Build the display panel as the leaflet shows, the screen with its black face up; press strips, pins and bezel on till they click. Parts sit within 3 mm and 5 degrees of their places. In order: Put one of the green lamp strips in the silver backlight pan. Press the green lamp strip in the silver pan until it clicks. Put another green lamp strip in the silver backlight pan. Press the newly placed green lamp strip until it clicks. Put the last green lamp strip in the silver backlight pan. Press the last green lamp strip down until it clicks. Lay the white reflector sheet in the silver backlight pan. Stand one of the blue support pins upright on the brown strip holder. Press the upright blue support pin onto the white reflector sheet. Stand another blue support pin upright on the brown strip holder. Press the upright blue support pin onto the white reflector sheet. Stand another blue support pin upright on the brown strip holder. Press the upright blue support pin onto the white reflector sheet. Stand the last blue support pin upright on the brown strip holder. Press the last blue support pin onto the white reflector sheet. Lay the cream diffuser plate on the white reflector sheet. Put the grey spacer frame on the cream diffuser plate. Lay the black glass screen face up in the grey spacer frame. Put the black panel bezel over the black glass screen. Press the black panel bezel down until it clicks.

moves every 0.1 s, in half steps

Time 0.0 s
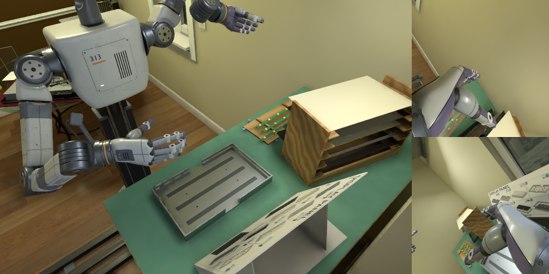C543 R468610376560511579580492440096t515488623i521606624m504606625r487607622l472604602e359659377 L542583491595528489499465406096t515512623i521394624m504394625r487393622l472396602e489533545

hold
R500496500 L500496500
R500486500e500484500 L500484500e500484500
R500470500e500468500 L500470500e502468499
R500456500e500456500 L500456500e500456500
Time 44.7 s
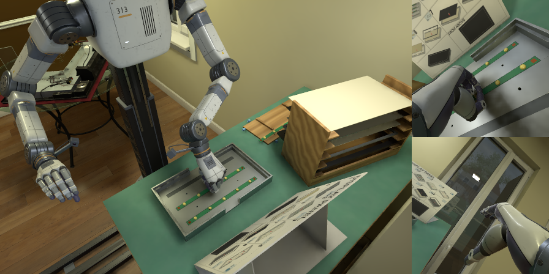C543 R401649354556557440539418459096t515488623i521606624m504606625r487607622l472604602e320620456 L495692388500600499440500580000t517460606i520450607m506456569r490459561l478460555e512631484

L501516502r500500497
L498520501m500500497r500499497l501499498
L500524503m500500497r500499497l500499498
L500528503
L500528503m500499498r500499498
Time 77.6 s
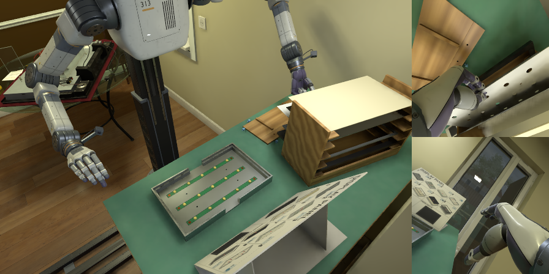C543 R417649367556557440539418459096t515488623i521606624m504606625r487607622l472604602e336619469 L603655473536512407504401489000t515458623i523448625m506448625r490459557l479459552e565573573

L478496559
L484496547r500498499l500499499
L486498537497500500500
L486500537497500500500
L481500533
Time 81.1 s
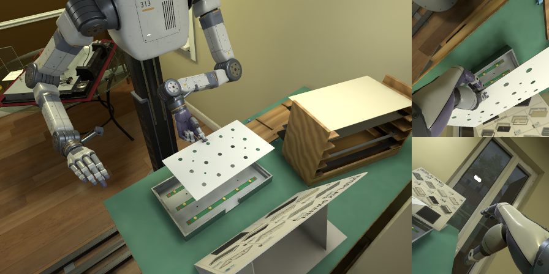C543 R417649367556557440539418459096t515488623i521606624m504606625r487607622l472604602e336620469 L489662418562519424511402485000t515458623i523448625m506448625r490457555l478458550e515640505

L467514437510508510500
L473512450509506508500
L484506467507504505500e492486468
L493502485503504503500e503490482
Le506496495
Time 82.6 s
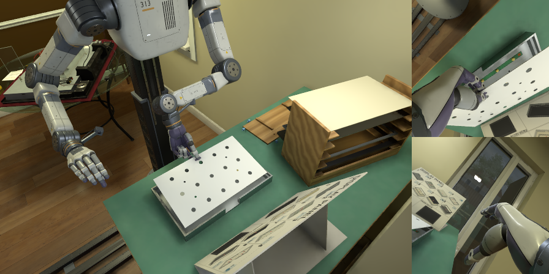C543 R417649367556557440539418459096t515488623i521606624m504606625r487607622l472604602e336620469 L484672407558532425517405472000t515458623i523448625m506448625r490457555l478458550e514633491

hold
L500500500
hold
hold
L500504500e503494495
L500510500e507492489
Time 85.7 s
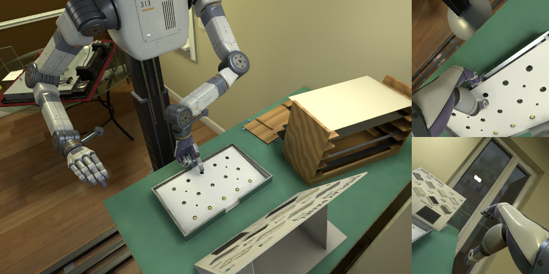C543 R417649367556557440539418459096t515488623i521606624m504606625r487607622l472604602e336620469 L485683405543568441541427445025t515473625i524433625m506433625r490459562l479461556e520622480

L500506500524500517500r500500502l500500502e503474475
L500504500524500517500
L497504505518500513500r500500502
L492502512510500510500r500500502l500500502
L488502517
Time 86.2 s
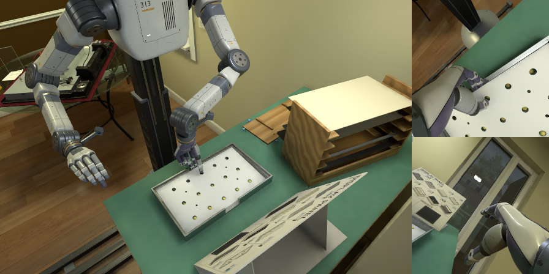C543 R417649367556557440539418459096t515488623i521606624m504606625r487607622l472604602e336620469 L483684406535581452548441435025t515473625i524433625m506433625r490459565l478461559e520618476

L488500517r500501501
L490500513502500499500r500501501
L493500511l501500500
hold
hold
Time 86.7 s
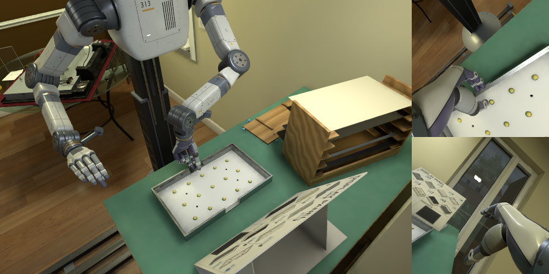C543 R417649367556557440539418459096t515488623i521606624m504606625r487607622l472604602e336620469 L482684409535581453548441435025t515473625i524434625m506433625r490460566l479461559e520619478

hold
L498494504496500498500
L495488507493500495500
L492478512488500492500
L490470516484500490500
L489464519483500488500
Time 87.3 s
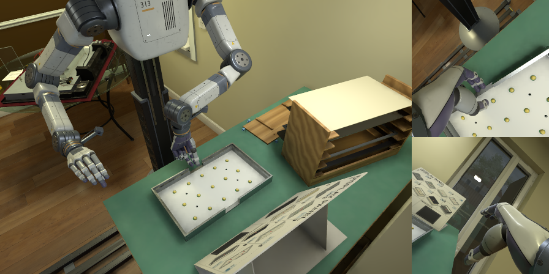C543 R417649367556557440539418459096t515488623i521606624m504606625r487607622l472604602e336620469 L480680411539575447545434440025t515473625i524434625m506433625r490460566l479461559e523620479

L494462518486500488500
L511454514496500495500
L528448509507500505500
L541444506516500510500
L542446505518500513500
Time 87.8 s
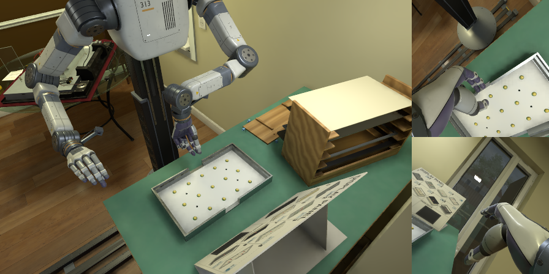C543 R417649367556557440539418459096t515488623i521606624m504606625r487607622l472604602e336620469 L484668414539574446544433440024t515473625i524434625m506433625r490460566l479461559e529616480

L537456504516500510500
L522470502511500507500
L511486501505500503500
hold
hold
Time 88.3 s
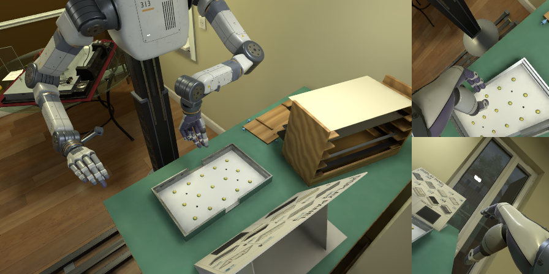C543 R417649367556557440539418459096t515488623i521606624m504606625r487607622l472604602e336620469 L489662415535581452548441435024t515473625i524434625m506433625r490460566l479461559e533613481

hold
B500495500
B500483500
B500468500
L492500493 B500457500
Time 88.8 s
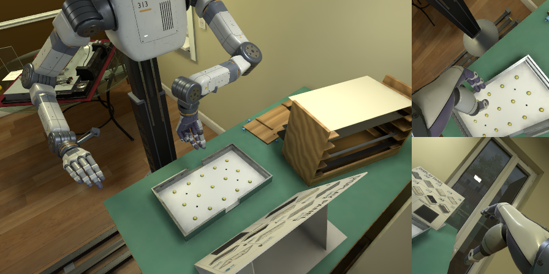C543 R413649364556557440540418459096t515488623i521606624m504606625r487607622l472604602e331620465 L485662412534581452548441435024t515473625i524434625m506433625r490460566l479461559e528613476

B500454499
B500463499
B500480500
hold
hold
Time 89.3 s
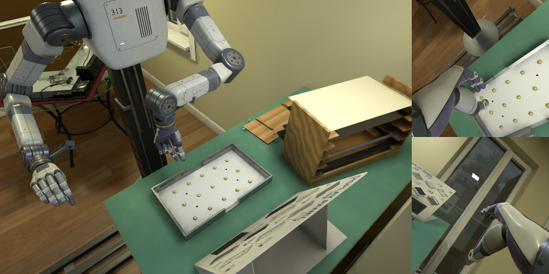C543 R398650352557557440539418458096t515488623i521606624m504606625r487607622l472604602e319620455 L471662400535581453547441435024t515473625i524434625m506433625r490460566l479461559e516613466

hold
hold
hold
hold
hold
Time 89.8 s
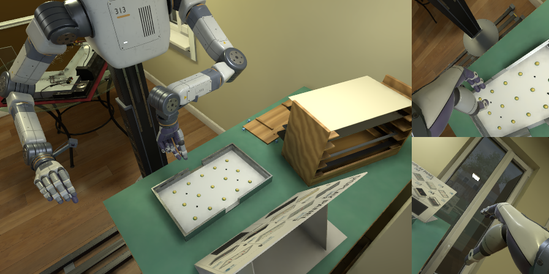C543 R399650353556557440539418458096t515488623i521606624m504606625r487607622l472604602e319620456 L472662401535581452547441435024t515473625i524434625m506433625r490460566l479461559e516613467

hold
hold
hold
hold
Lt500505501i499493502m500505497
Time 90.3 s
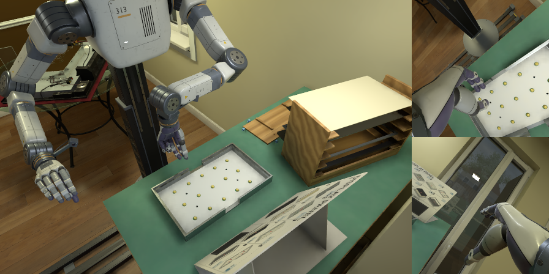C543 R400649353556557440539418458096t515488623i521606624m504606625r487607622l472604602e319620456 L472662402535581452547441435024t515473625i524434625m506433625r490460566l479461559e516613467

Lt500517502i497480503m499517484
Lt500530500i495469500m499523467
Lt500533497i495470496m500517457
Lt500524497i494481496m501507470
Li496491497
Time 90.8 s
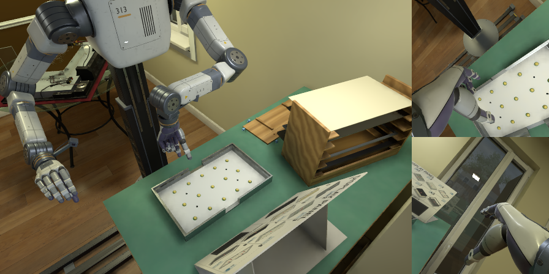C543 R400649353556557440539418459096t515488623i521606624m504606625r487607622l472604602e319620456 L472662402535581452547441435066t515508624i518397625m506458580r490460566l479461559e516613467

Lm501500495
Lm500499496
hold
hold
hold
L500492500t501489502i500510502
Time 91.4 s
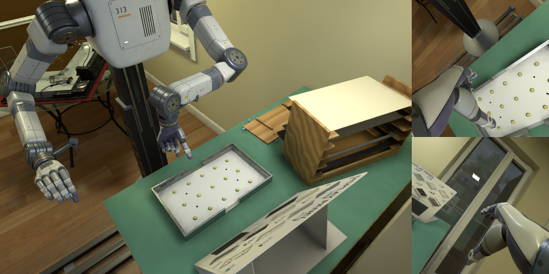C543 R400649353556557440539418459096t515488623i521606624m504606625r487607622l472604602e319620456 L472662402535581452547441435072t515512623i515394623m506457574r490460566l479461559e516613467

L500484500t501483500i500519497
L500486500t500484497i500517496
L500494500t500488491i500514486
Lt501488484i501511486
Lt501489486i501510489
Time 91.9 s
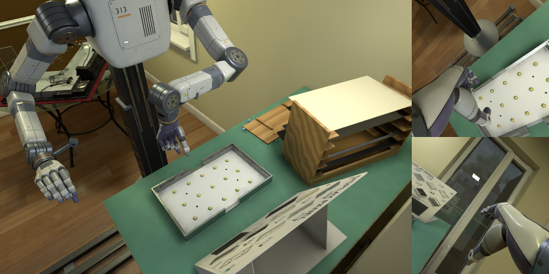C543 R400649353556557440539418459096t515488623i521606624m504606625r487607622l472604602e319620456 L472659402535581452547441435036t516489615i516421612m506457574r490460566l479461559e517612466

Lt501488491i502510496
Lt500490497i501510499
Lt501489499i501505500
Lt501492500i501505500
Lt499503500i500503499
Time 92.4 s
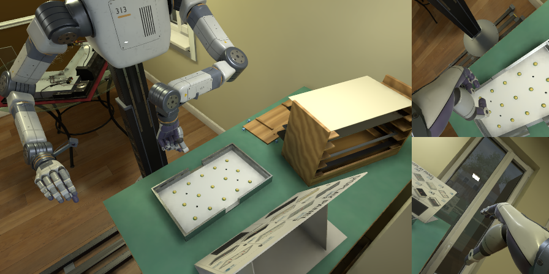C543 R400649353556557440539418459096t515488623i521606624m504606625r487607622l472604602e319620456 L472659402535581452547441435013t517473606i518432608m506457574r490460566l479461559e517612466

L501502502498494501500t500496497i502511495m500500497r500499498l500500498
L502504506497486505500t500501500i500502500m500499500r500499500l500501500
L503508510496476508500t501498500m500500501l500500501
L506512513496466514500t501500500i499499501r500500501l500500501e504532533
L512516518494454518500t501491496i501508496m500500498r500500498l500499498e504542546
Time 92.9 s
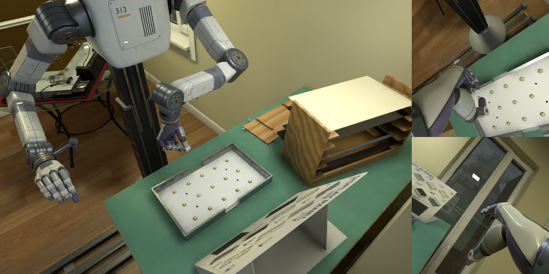C543 R400649353556557440539418459096t515488623i521606624m504606625r487607622l472604602e319620456 L473661403537582456560442444011t517472606i518437607m506457574r490459566l479461560e517616470

L516518523492442519500t500499501i500499501m500499500r500501500l501500500e504548559
L523520528493434521500m500500501l500500501e504548566
L528524534495426522500e502550576
L536526538496416524500e501552587
L544526545496408524500e498550597
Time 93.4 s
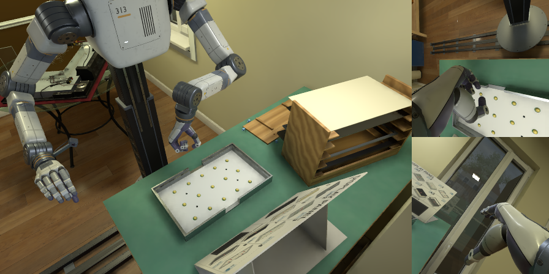C543 R400649353556557440539418459096t515488623i521606624m504606625r487607622l472604602e319620456 L479666412542588477590456495010t517471607i518436608m506457574r490460566l479461560e518628488

L553528553496404524500e496546606
L560528559498400522500e493540613
L568528566498396522500
L573524572498394522500
L577520577498396520500
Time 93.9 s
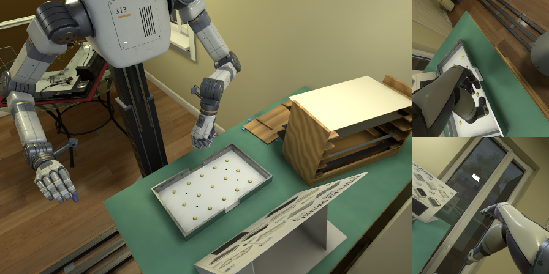C543 R400649353556557440539418459096t515488623i521606624m504606625r487607622l472604602e319620456 L495674428528596508566474571010t517471607i518436608m506457575r490460566l478461560e516638517

L581514579497402515500
L582508580494404512500e487494615
L580500580492410509500e491484610
L577492577489418506500e492476602
L573484572488426502500e491472592
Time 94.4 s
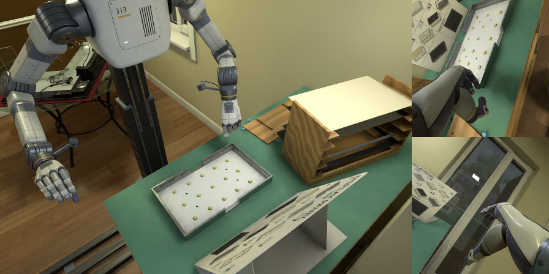C543 R400649353556557440539418459096t515488623i521606624m504606625r487607622l472604602e319620456 L515675449505599516494484599010t517471607i518436608m506457575r490460566l478461560e513636546

L567480564487434500500e491470582
L559476558487442500500e494468572
L550474550487452500500e496468559
L540474540487460497500e498470548
L532476531487468497500e499474540
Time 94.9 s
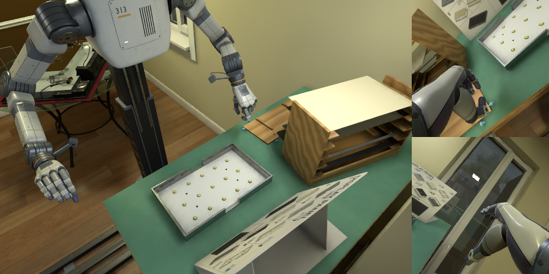C543 R400649353556557440539418459096t515488623i521606624m504606625r487607622l472604602e319620456 L529669462499600505449495586010t517471607i518436608m506457575r490460566l478461560e512628563

L525480521490476498500e500480528
L517486515494486499500e499486518
L509492508497492500500e500492510
hold
L501500502
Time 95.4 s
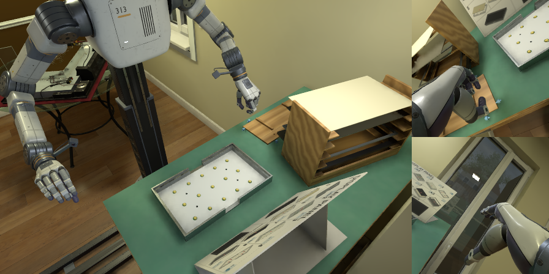C543 R400649353556557440539418459096t515488623i521606624m504606625r487607622l472604602e319620456 L533665466500600500438500578010t517471607i518436608m506457575r490460566l478461560e512624568

hold
hold
L500504500
L500518500
L497536500
L497562500
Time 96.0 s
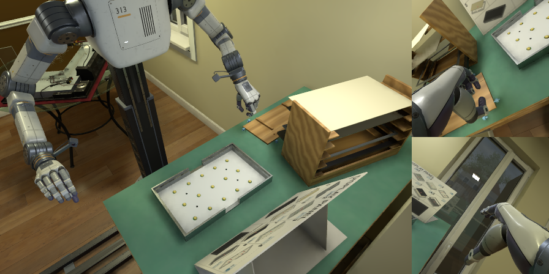C543 R400649353556557440539418458096t515488623i521606624m504606625r487607622l472604602e319620456 L533670466500600500438500579010t517471607i518436608m506457575r490460566l478461560e511625568

L500580500
L500584500
L500570500
L498548501
L500530500
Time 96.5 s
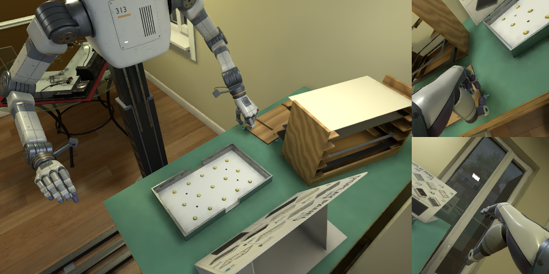C543 R400649353556557440539418458096t515488623i521606624m504606625r487607622l472604602e319620456 L533687466500600500438500579010t517471607i518436608m506457575r490460566l478461560e505629567

L500514500
hold
hold
hold
L500504503
L501510504
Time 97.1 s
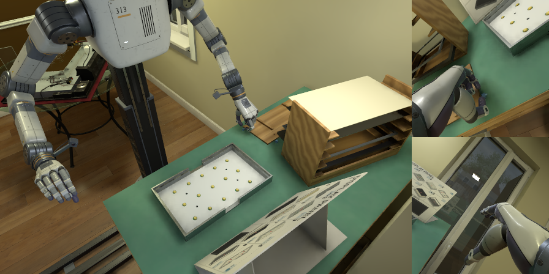C543 R400649353556557440539418459096t515488623i521606624m504606625r487607622l472604602e319620456 L533689466500600500438500579010t517471607i518436608m506457575r490460566l478461560e504630567

L501516504
L501518502499500498500
L500516500
L500512500
L500508500
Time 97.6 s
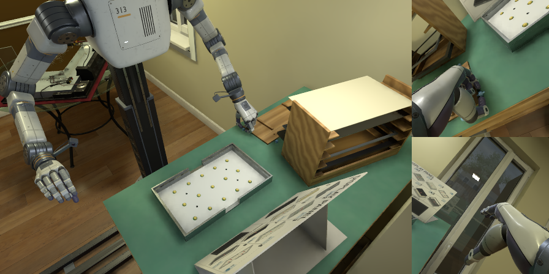C543 R400649353556557440539418459096t515488623i521606624m504606625r487607622l472604602e319620456 L533693466501600500438501579010t517471607i518436608m506457575r490460566l478461560e502631567

L500506500
L500504500
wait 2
Lt500495500i500505500
hold
Li500505500
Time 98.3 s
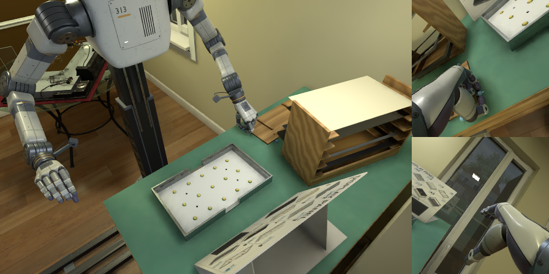C543 R400649353556557440539418458096t515488623i521606624m504606625r487607622l472604602e319620456 L533693466501600500438501579005t517468607i518439608m506457574r490460566l478461560e502631567

Lt500498500i501505500
Li501505500
Lt500502499i500501499
Lt500500498i500502498m500500499r500499499l500500499
Lt500497498i500502498m500500497r500500497l501500497
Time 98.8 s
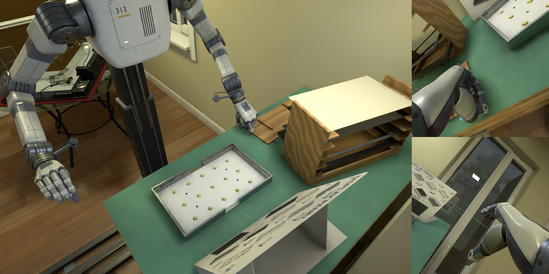C543 R400649353556557440539418459096t515488623i521606624m504606625r487607622l472604602e319620456 L533693467500600500438501579003t517468606i518443607m506457574r490460566l478461560e502631567

Lt501497498
Lt501496499i501503500m500500497r500500497l501500497
Lm500500497r500500497l500500498
Li500504499m500500497r500500497l500500498
Lt500496499i500504498m500500497r500500497l500500498
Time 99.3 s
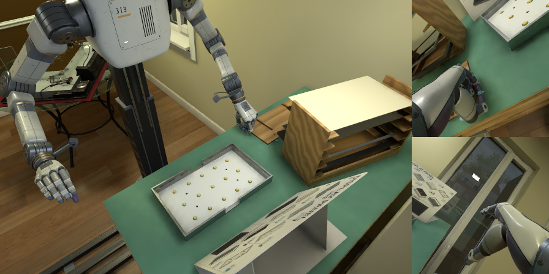C543 R400649353556557440539418459096t515488623i521606624m504606625r487607622l472604602e319620456 L533693467501600500438501579001t518466606i519443608m506457569r490460561l479461556e502631567

L500500500m500500497l500499498
L500496500
L500490500m500499498r499499499l500499498
L503478500
L508466504500498500500
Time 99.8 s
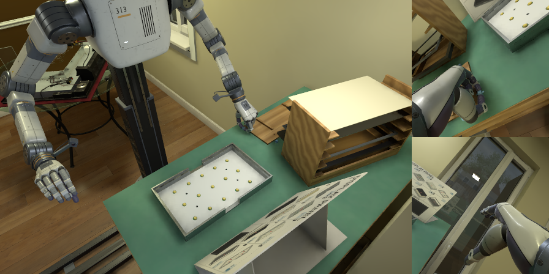C543 R400649353556557440539418459096t515488623i521606624m504606625r487607622l472604602e319620456 L533691467500600500438501579002t517466606i519443608m506456566r490459559l478459553e503630567

L529456510500494500500m500500499r500499499
L553456519503490500500
L578468524501486502500
L596482530500484500500
L607494534500482500500
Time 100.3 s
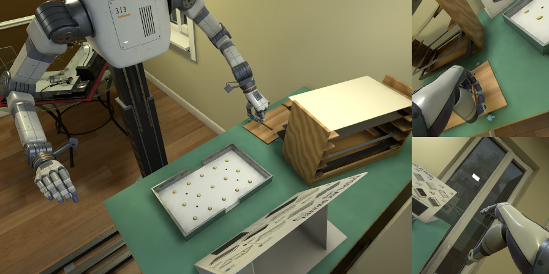C543 R400649353556557440539418459096t515488623i521606624m504606625r487607622l472604602e319620456 L548682471500600500431500572002t517466606i519443608m506456565r490459558l478459552e510625569

L608504536500482500500e537474501
L603512535500484500500
L599518534502484499500
L577526525502488499500
L548530515
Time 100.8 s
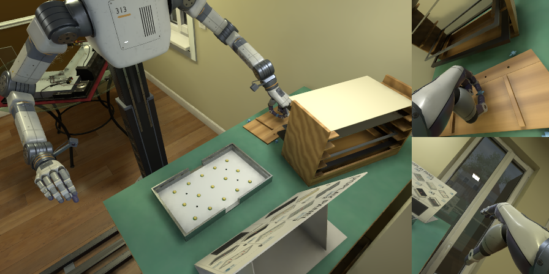C543 R400649353556557440539418459096t515488623i521606624m504606625r487607622l472604602e319620456 L573686480500600501422499562002t517466606i519443608m506456565r490459558l478459552e518621567

L522528508499498498500
L508520504
L501514502
L500510500
hold
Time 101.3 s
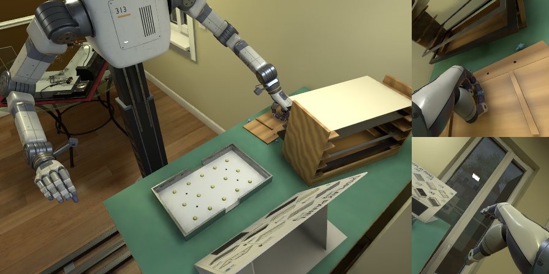C543 R400649353556557440539418459096t515488623i521606624m504606625r487607622l472604602e319620456 L576691481500600500421500561002t517466606i519443608m506456565r490459558l478459552e517622566

hold
hold
Lt501497499i501503499r500499500
Lt500499500i500501500
Lt500501500i500499500r500501500
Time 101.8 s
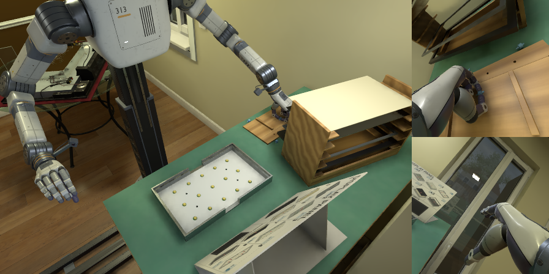C543 R400649353556557440539418459096t515488623i521606624m504606625r487607622l472604602e319620456 L576691481501600500421500561002t518466607i519443608m506456565r490458558l478459552e517622566

Lt500504501i499497500r500501500
Lt500505500i499495499
Lt500509499i499490499m500501504r500500503l500501503
Lt500504499m500500506r500501504l500501504
Li499495500m500500506l500501503
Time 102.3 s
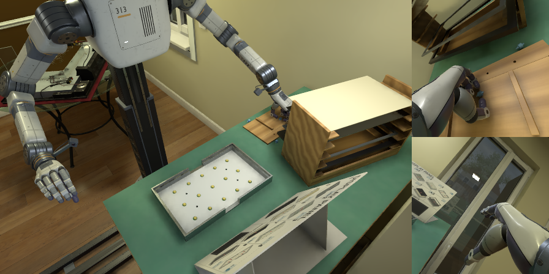C543 R400649353556557440539418459096t515488623i521606624m504606625r487607622l472604602e319620456 L576691481501600500421500561015t518474606i517433607m506456569r490460561l478460555e517622566

Lm500500505r500500502l500500502
Lm500500504r500500502l500500502
Lr500500502
Lr500500502l501500502
Lr500500502
Lr500500502
L500500500497500503500t499499500i500501500l500500501
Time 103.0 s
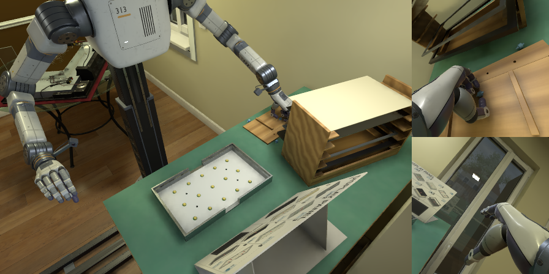C543 R400649353556557440539418459096t515488623i521606624m504606625r487607622l472604602e319620456 L576691481501600500421500561015t518474606i517432607m506456574r490460565l479460559e517622566

L500498500492502506500t500496499i501504499m500500498r500500499l500500499
L501498502483502514500t500499500i500501500m500500501r500500501l500501501
L501500502473500521500t500497499i500503499m500500499r500500499l500500499
L501502502467500526500t500501500i500500501m500500501r500500501l500500501
L501502502466500528500t500498499i500503499m500500498r500500499l500500499
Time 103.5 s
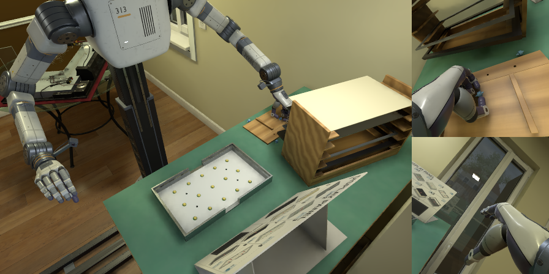C543 R400649353556557440539418459096t515488623i521606624m504606625r487607622l472604602e319620456 L575691480487598484422500562010t517471605i518435607m506456573r490460565l478461559e521617569

L503502503466500528500t500501501i500499501m500500501r500500501l501500501e522472508
L505502503466500528500t500499500i500502499m499500500r500499500l501500500e496506498
L504502502471498521500t500500501i500500501m500500502r500500501l500500501
L499502498482500512500m500500501
hold
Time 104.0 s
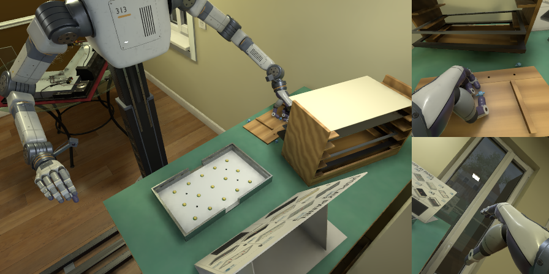C543 R400649353556557440539418459096t515488623i521606624m504606625r487607622l472604602e319620456 L576691480469586460421500562009t517470606i518436608m506457574r490460566l479461559e521617569

hold
L500502500
hold
Lt500501501
Lt500496500i500505500
hold
Lt500496500i501505500
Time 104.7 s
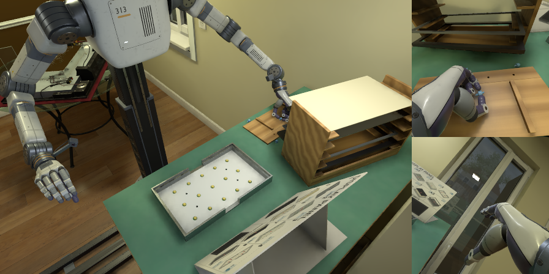C543 R400649353556557440539418459096t515488623i521606624m504606625r487607622l472604602e319620456 L575691480468586460422500562004t518467606i518440608m506457574r490460566l478461560e520617569

Lt500497500i501505500
Li501505500
Lt500499500i500503500
Lt500501499i500502499m500500499r500500499
Lt500499498i500503497m500500497r500500497l501500497
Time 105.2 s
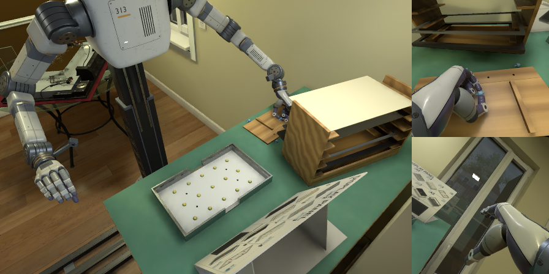C543 R400649353556557440539418458096t515488623i521606624m504606625r487607622l472604602e319620456 L575691480468586460422500562002t518467606i519443608m506457574r490460566l478461559e520617569

Lt500498498
Lt500497499i500502499m500500497r500500497
Li500502500m500500497r500500497l500500498
Lt500499500m500500497r500499498l500499498
hold
hold
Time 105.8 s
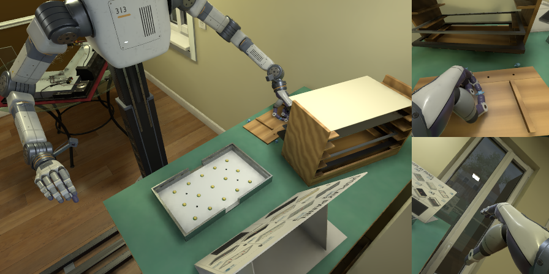C543 R400649353556557440539418459096t515488623i521606624m504606625r487607622l472604602e319620456 L575691480468586460422500562001t518466606i519443608m506457568r490459561l479460555e520618569

L500498500
L500492500
L500478497505500496500
L501466494511502488500
L500462490521504481500e544434516
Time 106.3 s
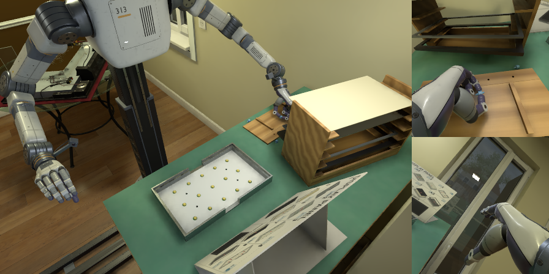C543 R400649353556557440539418459096t515488623i521606624m504606625r487607622l472604602e319620456 L576687479471588463422501563001t518466606i518443608m506457568r490459561l479460555e523613571

L499464486526504474500
L499470483530506471500
L499482483535506467500
L502490483537506463500
L503496482536506461500
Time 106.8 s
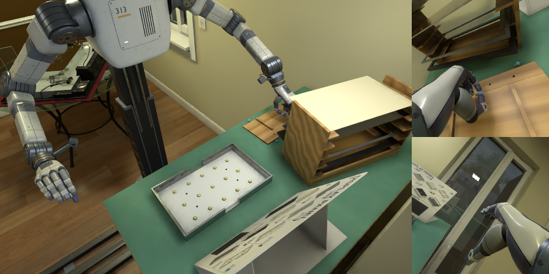C543 R400649353556557440539418459096t515488623i521606624m504606625r487607622l472604602e319620456 L576682477495599490426503567001t518466606i518443608m506457568r490459561l479460555e525612569

L502502483538506461500
L501504482538506461500
L501504482538506461500
L501504482537506463500
L501506482537506463500
